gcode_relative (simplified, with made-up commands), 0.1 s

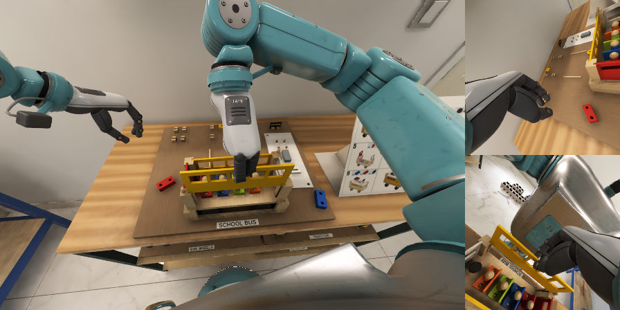R 311 -84 240, 1 2 -100, -98 17 0, 2, tips 15 37 124, 24 54 126, 7 54 125. L 507 146 214, 1 0 -100, -64 76 -1, 14, tips 15 -32 125, 24 -62 126, 6 -61 125. Base. Head -16 50. Camera 151 -22 484, 62 -18 -77, -28 -96 0

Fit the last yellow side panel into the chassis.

T1 G91 G1 X0.1 Y-0.4 Z-0.6 A0.0 B0.0 C0.0 S0.0
T2 G91 G1 X0.0 Y0.0 Z0.0 A0.0 B0.0 C0.0 S14.5
